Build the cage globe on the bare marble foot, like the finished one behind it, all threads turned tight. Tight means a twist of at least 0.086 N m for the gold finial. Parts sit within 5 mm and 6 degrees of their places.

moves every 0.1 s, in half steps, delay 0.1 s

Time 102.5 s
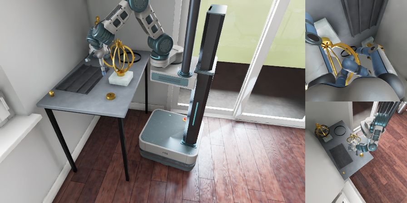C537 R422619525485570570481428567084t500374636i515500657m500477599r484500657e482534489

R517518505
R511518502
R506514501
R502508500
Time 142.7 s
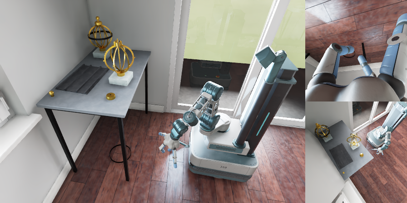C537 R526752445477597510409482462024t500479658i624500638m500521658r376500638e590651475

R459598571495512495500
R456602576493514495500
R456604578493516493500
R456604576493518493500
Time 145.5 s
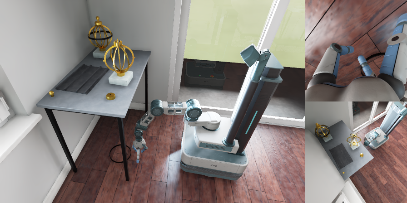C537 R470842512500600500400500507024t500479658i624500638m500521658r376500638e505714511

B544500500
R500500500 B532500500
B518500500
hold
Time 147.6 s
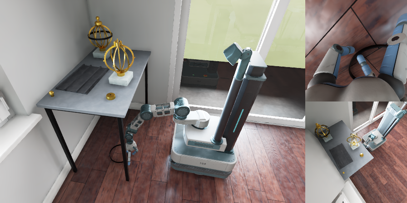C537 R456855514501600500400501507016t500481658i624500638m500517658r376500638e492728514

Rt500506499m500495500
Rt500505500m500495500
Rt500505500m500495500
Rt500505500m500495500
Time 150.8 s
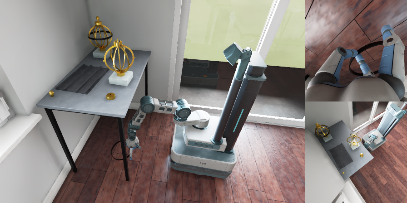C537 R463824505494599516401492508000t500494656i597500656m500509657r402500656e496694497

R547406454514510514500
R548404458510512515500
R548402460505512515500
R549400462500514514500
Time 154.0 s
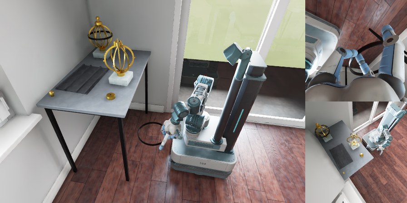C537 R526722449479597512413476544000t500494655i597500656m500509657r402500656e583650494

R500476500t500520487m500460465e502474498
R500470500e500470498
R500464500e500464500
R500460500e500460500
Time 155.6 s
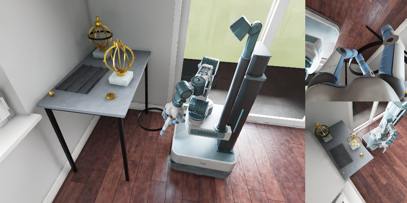C537 R526688449479597512413476544000t500493656i597500656m500509657r402500656e583619493

R500458500e500458500
R500456500m500460463e500458498
R500456500e500458498
R500458500e500458500
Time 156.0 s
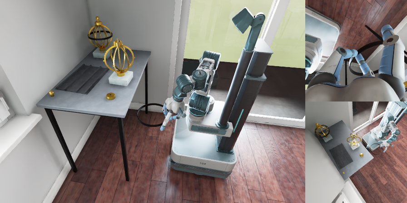C537 R526679449479597512413476544000t500493656i597500656m500509657r402500656e583610493

R500460500e500458500
R500460500e500458500
R500456500e500458498
R500456500e500458498
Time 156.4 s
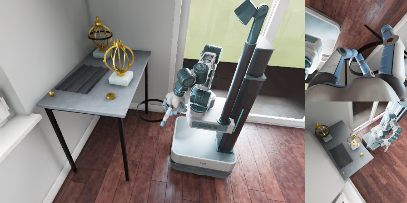C537 R526670449479597512413476544000t500493656i597500656m500509657r402500656e583601493

R500458500e500458500
R500460500e500458500
R500460502e500458500
R500458502e500458500
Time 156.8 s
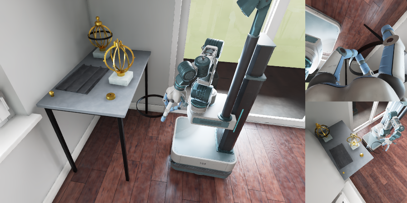C537 R526661449479597512413476544000t500493656i597500656m500509657r402500656e583592493

R500458500e500458500
R500456500t500519488e500458498
R500458500e500458498
R500458500e500458498
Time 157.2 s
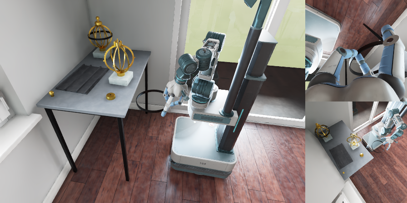C537 R526652449479597512413476544000t500493656i597500656m500509657r402500656e583583493

R500458500e500458500
R500458500e500458500
R500458500e500458498
R500458500e500458500
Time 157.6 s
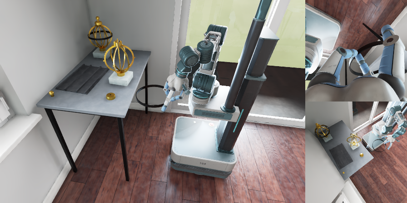C537 R526642449479597512413476544000t500493656i597500656m500509657r402500656e583572493

R500458500e500458500
R500458502e500458500
R500458502e500458500
R500458500e500458498
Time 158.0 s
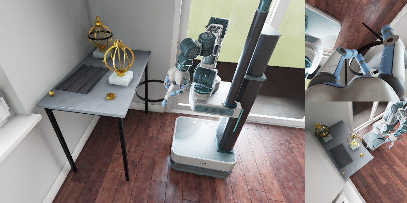C537 R526635449479597512413476544000t500493656i597500656m500509657r402500656e583566493

R500458500e500458498
R500462500e500458500
R500466500e500458502
R500472500e500462502
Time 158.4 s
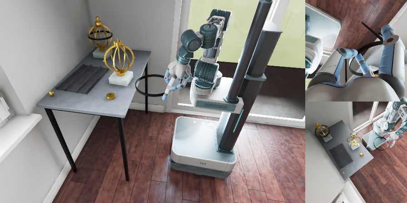C537 R526625449479597512414476544000t500493656i597500656m500509657r402500656e583554493

R500478500e500474500
R500486502m500459462e500486500
R500492500e500494500
hold
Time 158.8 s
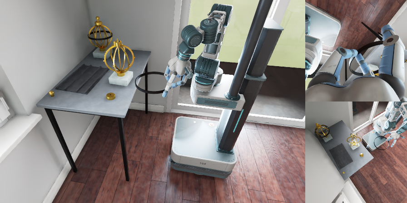C537 R526622449479597512414476544000t500493656i597500656m500509657r402500656e583551493

hold
hold
hold
R500488500e500488498
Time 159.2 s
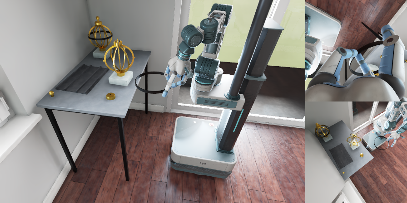C537 R526622449479597512413476544000t500493656i597500656m500509657r402500656e583550493

R500472500e500472498
R502458502e500460498
R502448502e500456498
R500444500e499456496
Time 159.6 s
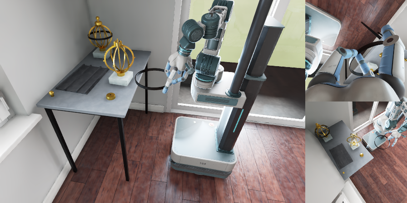C537 R526616449479597512414476544000t500493656i597500656m500509657r402500656e583546493

R500452500e499456496
R500458500e500456498
R500456500e498456498
R498456500e498458498
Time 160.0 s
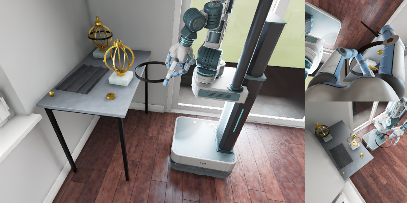C537 R527604449479597512413476544000t500493656i597500656m500509657r402500656e583534493

R498460500e500458500
R500466502e500458502
R500478502e500466502
hold
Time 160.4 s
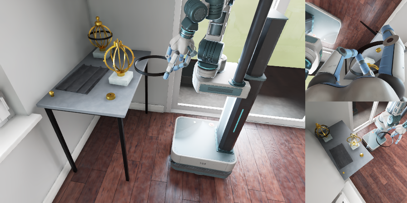C537 R526597449479597512414476544000t500493656i597500656m500509657r402500656e583526493

R500500500
hold
hold
hold
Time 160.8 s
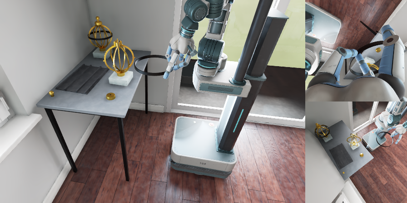C537 R526597449479597512413476544000t500493656i597500656m500509657r402500656e583525493

R495486509
R487474520
R474468539t500518489m500459461
R461466557502498500500
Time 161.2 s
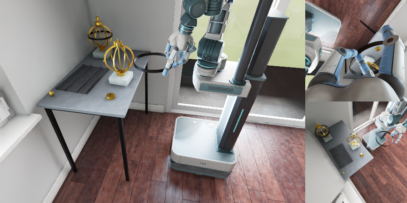C537 R524594452479597511413476544000t500493656i597500656m500509657r402500656e583525494

R446466580502496500500
R434466596500496502500
R426470609500494502500
R421476614502492502500
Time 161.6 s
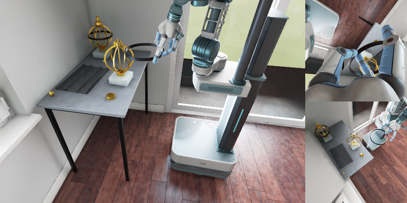C537 R510586472479597510412476541000t500493656i597500656m500508657r402500656e581526499

R419482614502492502500
R420488616502492502500
R422496618503490504500
R422504618501490504500
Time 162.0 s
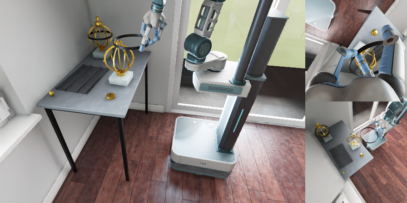C537 R494583493478597510410476535000t500493656i597500656m500508657r402500656e576526503

R426512617501492504500
R430518617501494504500
R437530609500496502500
R445544596500498502500
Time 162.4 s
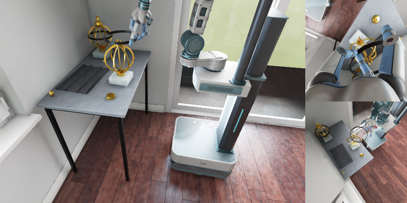C537 R477588521477597509408475530000t500493656i597500656m500508657r402500656e563524513

R467562558
R489572518
R502564498
R501546496
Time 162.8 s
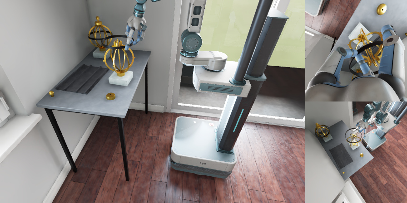C537 R472600528477597509408475529000t500493656i597500656m500508657r402500656e558524516

R502524498
hold
hold
hold
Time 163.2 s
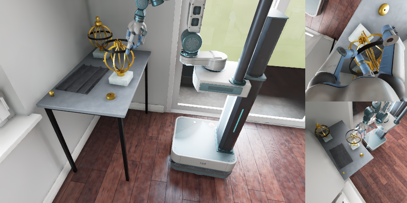C537 R473604528476597509408474530000t500493656i597500656m500508657r402500656e558524516

hold
R497514496
R497532496
R497544496498498500500
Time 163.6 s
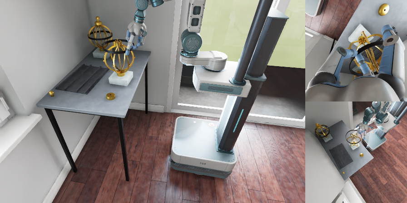C537 R472606528476597509408474530000t500493656i597500656m500508657r402500656e557524516

R500548498
R500552500500500500500
R500552498
R500544498
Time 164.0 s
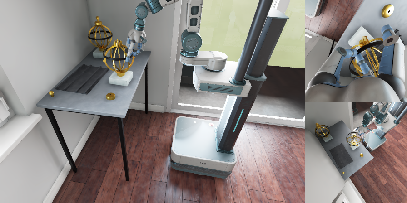C537 R472617527476597509408475529000t500493656i597500656m500508657r402500656e553524516

R502534500m500458460
R500518500
R500506500
hold
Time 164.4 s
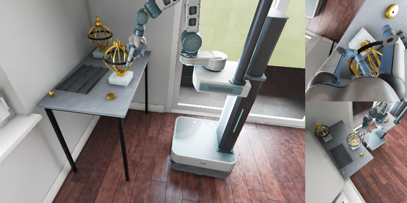C537 R472623527476597509408475529000t500493656i597500656m500508657r402500656e550524516

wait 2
Rt500509495m500476483
Rt500501500m500501500
Rt500498500m500502500
Rt500496500m500504500
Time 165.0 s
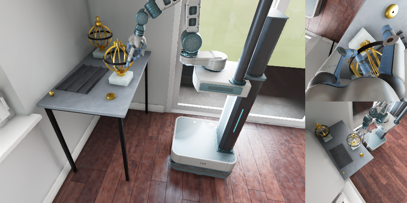C537 R472623527476597509408475529000t500492656i597500656m500511658r402500656e550524516

Rt500488500i508500496m500509499r492500496
Rt500486501i514500492m500511499r485500492
Rt500490501i519500489m500508500r485500491
Rt500496501i515500490r486500490
